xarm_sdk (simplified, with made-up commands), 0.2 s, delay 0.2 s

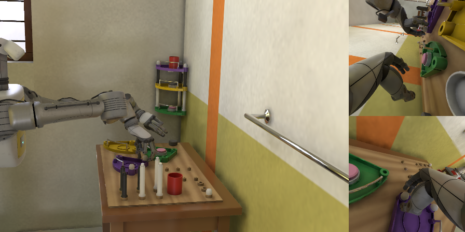R 633 101 48, 1 -1 -100, 70 -71 1, 39, tips 14 23 134, 26 78 136, 7 78 135, -11 45 67. L 753 334 90, 75 -31 -58, 5 90 -43, 64, tips 12 -11 134, 26 -91 136, 7 -90 136, -11 -43 72. Base. Camera 364 -1765 663, 20 95 -22, 98 -20 3
right.set_servo_cartesian([632.8, 100.6, 48.4, 179.2, 0.3, 44.8])
right.set_gripper_position(320)
right.move_thumb(14.0, 22.7, 133.7)
right.move_index(26.1, 77.8, 135.5)
right.move_middle(6.7, 78.0, 135.2)
right.move_ring(-10.8, 45.0, 67.4)
left.set_servo_cartesian([753.0, 333.9, 90.1, -143.8, 43.9, -156.1])
left.set_gripper_position(521)
left.move_thumb(12.0, -10.8, 134.2)
left.move_index(26.0, -90.7, 135.9)
left.move_middle(6.8, -90.4, 136.0)
left.move_ring(-10.8, -43.0, 71.7)
base.move(0.0, 0.0, 0.0)

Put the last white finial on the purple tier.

right.set_servo_cartesian([632.6, 100.9, 52.8, 179.2, 0.3, 44.8])
right.set_gripper_position(326)
right.move_thumb(13.6, 22.1, 133.6)
right.move_index(26.1, 78.0, 135.5)
right.move_middle(6.7, 78.2, 135.1)
right.move_ring(-10.8, 43.4, 70.7)
left.set_servo_cartesian([753.0, 334.0, 90.1, -143.7, 43.9, -156.1])
left.set_gripper_position(523)
left.move_thumb(12.4, -10.3, 134.2)
left.move_index(26.0, -90.8, 135.9)
left.move_middle(6.8, -90.5, 136.0)
left.move_ring(-10.8, -43.0, 71.6)
